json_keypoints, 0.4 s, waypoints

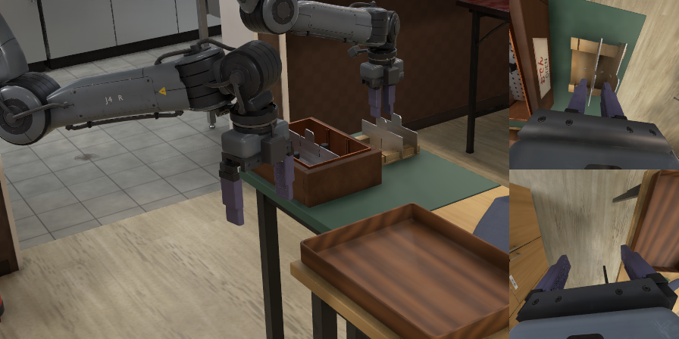R 464 3 260, 0 0 -100, 0 100 0, 94. L 124 748 109, 0 0 -100, 25 97 0, 28. Base. Camera 1261 -749 807, -67 62 -41, 70 71 -6
{"right": {"points": [463.7, 3.0, 380.3, 463.7, -54.0, 260.3, 463.7, 60.0, 260.3]}, "left": {"points": [123.7, 748.4, 228.8, 129.8, 771.7, 108.8, 117.7, 725.2, 108.8]}, "base": [0.0, 0.0, 0.000]}

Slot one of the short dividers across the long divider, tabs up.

{"right": {"points": [463.6, 3.0, 380.3, 463.7, -53.9, 260.3, 463.6, 60.1, 260.3]}, "left": {"points": [123.4, 747.9, 197.2, 129.7, 771.3, 77.2, 117.6, 724.8, 77.1]}, "base": [0.0, -0.2, 0.000]}
